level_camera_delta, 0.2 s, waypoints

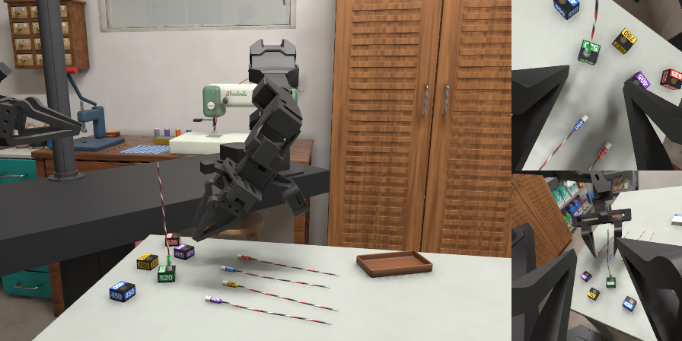R -241 74 555, 91 27 31, 32 0 -95, 37. L -84 233 616, -61 79 -6, -15 -5 99, 50. Camera 1108, 0 23 97, 100 0 0

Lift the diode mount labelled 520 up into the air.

R500500500500500500500 L499501498500500500500
